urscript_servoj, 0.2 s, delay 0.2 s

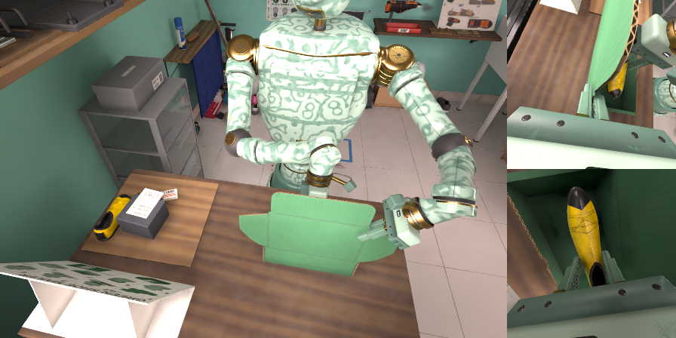R joints 61 -2 -63 88 80 -132 26, 489 55 138, 31 0 -95, 95 1 31, 38. L joints 67 35 -44 75 127 -106 -26, 577 175 222, 1 -65 -76, -100 -1 -1, 3. Torso joints 326. Base. Camera 1018 1 838, -70 -16 -70, -21 98 -1
servoj([1.0620, -0.0385, -1.1070, 1.5373, 1.3947, -2.3099, 0.4485]) # right
rq_move(168) # right
servoj([1.1732, 0.6068, -0.7607, 1.3008, 2.2178, -1.8560, -0.4581]) # left
rq_move(249) # left
set_torso([0.326])
set_base([0.000, 0.000, 0.0000])

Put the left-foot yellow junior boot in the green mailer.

servoj([1.0253, -0.0433, -1.1370, 1.4018, 1.2116, -2.0797, 0.2616]) # right
rq_move(187) # right
servoj([1.1729, 0.6069, -0.7607, 1.3012, 2.2168, -1.8557, -0.4582]) # left
rq_move(254) # left
set_base([0.000, 0.000, 0.0001])
